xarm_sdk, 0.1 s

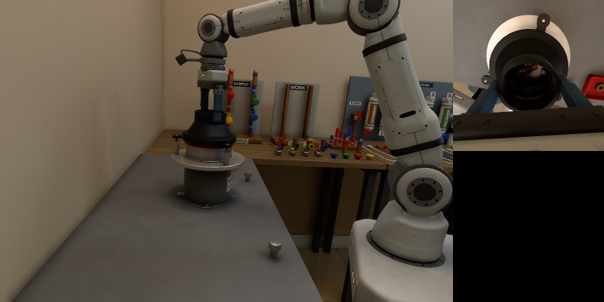R 589 -14 1065, 0 0 -100, 69 -72 0, 88. Camera 268 748 1175, 32 -91 -25, -94 -34 6
arm.set_servo_cartesian([589.0, -13.9, 1065.1, -179.9, 0.0, 44.0])
arm.set_gripper_position(682)

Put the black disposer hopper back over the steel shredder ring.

arm.set_servo_cartesian([588.8, -13.5, 1054.5, -179.9, 0.0, 44.0])
arm.set_gripper_position(607)
